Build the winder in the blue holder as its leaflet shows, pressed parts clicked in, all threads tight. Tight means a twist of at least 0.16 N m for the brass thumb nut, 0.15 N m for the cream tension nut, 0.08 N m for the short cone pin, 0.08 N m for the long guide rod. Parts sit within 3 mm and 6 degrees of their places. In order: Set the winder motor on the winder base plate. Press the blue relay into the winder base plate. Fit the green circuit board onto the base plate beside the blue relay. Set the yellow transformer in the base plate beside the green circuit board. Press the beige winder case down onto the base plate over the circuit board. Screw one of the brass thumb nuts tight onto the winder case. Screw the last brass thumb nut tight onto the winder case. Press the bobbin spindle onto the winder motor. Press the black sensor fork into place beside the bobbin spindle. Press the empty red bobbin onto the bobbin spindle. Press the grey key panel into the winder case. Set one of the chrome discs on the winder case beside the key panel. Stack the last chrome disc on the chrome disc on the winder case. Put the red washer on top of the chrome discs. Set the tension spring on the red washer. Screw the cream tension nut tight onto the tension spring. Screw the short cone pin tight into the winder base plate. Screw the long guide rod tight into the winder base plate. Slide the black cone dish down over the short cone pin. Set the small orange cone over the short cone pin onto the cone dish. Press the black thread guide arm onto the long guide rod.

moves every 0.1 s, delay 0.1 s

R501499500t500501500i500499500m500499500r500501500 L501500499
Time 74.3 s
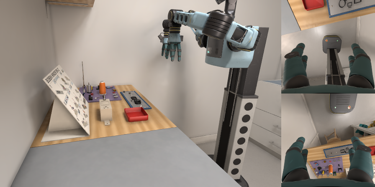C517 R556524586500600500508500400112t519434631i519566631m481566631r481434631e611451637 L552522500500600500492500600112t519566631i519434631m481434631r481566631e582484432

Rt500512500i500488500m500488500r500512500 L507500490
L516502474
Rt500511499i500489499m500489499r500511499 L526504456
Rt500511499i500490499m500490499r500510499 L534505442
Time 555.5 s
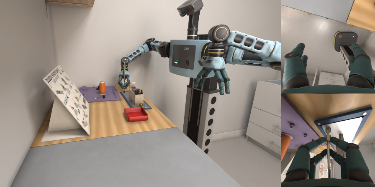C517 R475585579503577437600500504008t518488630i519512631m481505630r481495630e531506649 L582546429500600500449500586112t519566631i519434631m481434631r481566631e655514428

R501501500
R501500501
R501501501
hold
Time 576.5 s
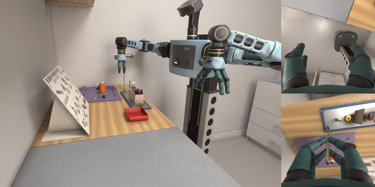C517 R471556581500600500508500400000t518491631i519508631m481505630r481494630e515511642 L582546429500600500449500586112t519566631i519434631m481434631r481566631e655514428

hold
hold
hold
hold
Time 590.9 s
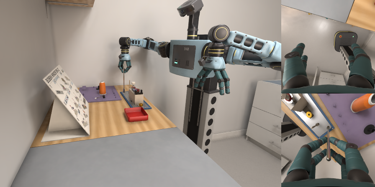C517 R477556585500600500410500544001t518492631i519509631m481506630r481494630e524505646 L582546429500600500449500586112t519566631i519434631m481434631r481566631e655515428

R509499491500578499500m500486493r500514493
R506499490500578499500
R504500489500578500500
R501500488500579500500
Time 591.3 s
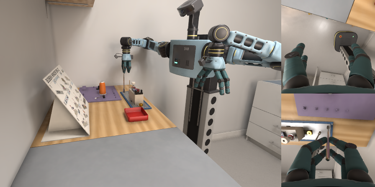C517 R479556583500600500466500594000t518492631i519508631m481506630r481495630e523505646 L582546429500600500449500586112t519566631i519434631m481434631r481566631e655514428

R499500489500579500500
R496499490499578500500
R494499492500578500500
R491499494500578500500
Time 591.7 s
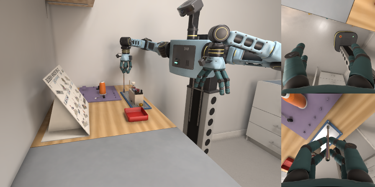C517 R479556578500600500561500580000t518492631i519508631m481506630r481495630e519507644 L582547429500600500449500586112t519566631i519434631m481434631r481566631e655514428

R490500496500579500500
R489500499500579500500
R489499501500579500500
R489499504500578500500
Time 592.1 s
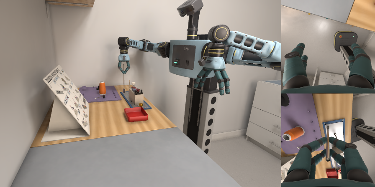C517 R475556576500600499600500503000t518492631i519508631m481506630r481495630e515510642 L582547429500600500449500586112t519566631i519434631m481434631r481566631e655514428

R490499506500578500500
R491499509500578500500
R493499510500578500500
R495499512500578500500
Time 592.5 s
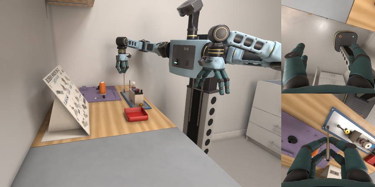C517 R472556578500600499574500433000t518492631i519508631m481506630r481495630e514511641 L582546429500600500449500586112t519566631i519434631m481434631r481566631e655514429

R498499512500574499500e506496505
R500499509500554499500e505498504
R501499505500530500500e502501502
R502499502500511500500i499485493
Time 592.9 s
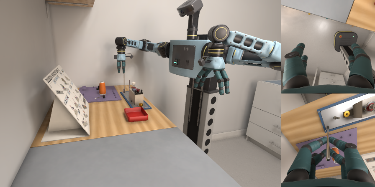C517 R470556581500600499496499400000t517492631i519508631m481506630r481495630e516509642 L582546429500600500449500586112t519566631i519434631m481434631r481566631e655514429

Ri499485493
Ri499485493
Ri498485493
R503499498500488500500t501505498i499492497m500493497r500507497
R503499495500467500500t500499500i500501500m500499500r500499500
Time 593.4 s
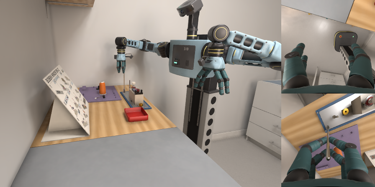C517 R470556582500600499491499400000t518492631i519508631m481506630r481495630e516510643 L582546429500600500449500586112t519566631i519434631m481434631r481566631e655514428

R505499492500448500500t500498500i500502500m500502500r500498500
R506499491500436500500t500496500i500504500m500504500r500496500
R507500491500433500500t500495500i500505500m500506500r500494500
R508500492500432501500t501494499m500506500r500494500
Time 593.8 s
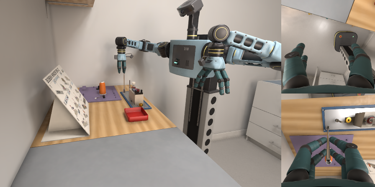C517 R471556580500600499536499407005t517489631i519511631m481508630r481492630e515511642 L582546429500600500449500586112t519566631i519434631m481434631r481566631e655514428

R509500493500432501500t501497500
R510499495500432501500
R511499498500432500500m500502500r500498500
R511499500500432500500
